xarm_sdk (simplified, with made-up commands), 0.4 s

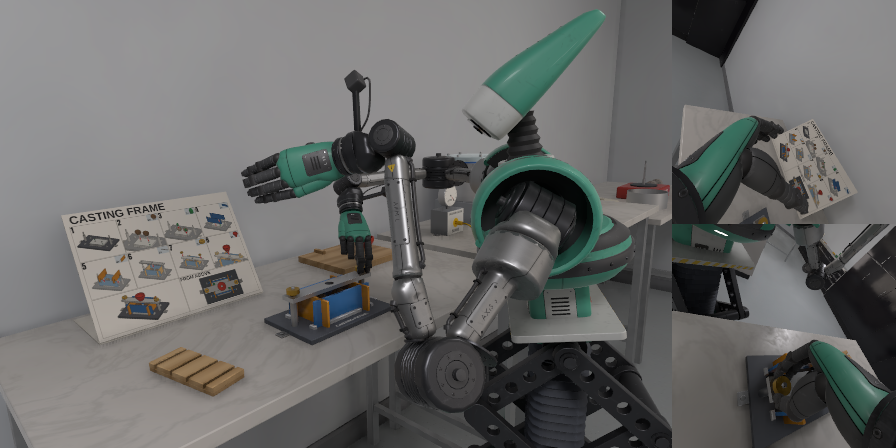R 408 -83 97, -1 0 -100, -39 92 0, 20, tips 11 26 123, 25 58 125, 6 63 125, -11 43 56, -22 41 51. L 465 253 373, 68 -70 -23, -69 -71 14, 96, tips 15 12 123, 21 -106 124, 4 -106 125, -13 -107 122, -28 -104 102. Base. Camera 127 1030 455, 29 -93 -21, -96 -29 -4
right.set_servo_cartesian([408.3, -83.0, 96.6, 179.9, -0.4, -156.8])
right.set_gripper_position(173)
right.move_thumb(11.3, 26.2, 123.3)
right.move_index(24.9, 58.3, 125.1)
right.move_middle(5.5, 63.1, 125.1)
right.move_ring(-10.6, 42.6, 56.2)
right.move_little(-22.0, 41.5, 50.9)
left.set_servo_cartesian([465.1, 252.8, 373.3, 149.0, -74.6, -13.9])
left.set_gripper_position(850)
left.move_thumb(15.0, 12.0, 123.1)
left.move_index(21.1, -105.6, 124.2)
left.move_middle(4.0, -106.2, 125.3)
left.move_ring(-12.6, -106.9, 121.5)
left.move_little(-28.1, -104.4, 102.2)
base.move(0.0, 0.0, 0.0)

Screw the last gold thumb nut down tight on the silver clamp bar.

right.set_servo_cartesian([408.8, -82.5, 96.1, 179.8, -0.6, -173.3])
right.set_gripper_position(0)
right.move_thumb(24.3, 54.2, 113.3)
right.move_index(20.8, 42.4, 118.7)
right.move_middle(5.3, 44.5, 117.3)
right.move_ring(-10.8, 42.9, 56.1)
right.move_little(-21.6, 41.5, 50.8)
left.set_servo_cartesian([465.2, 252.9, 373.2, 149.1, -74.6, -13.9])
base.move(-0.1, 0.0, 0.0)
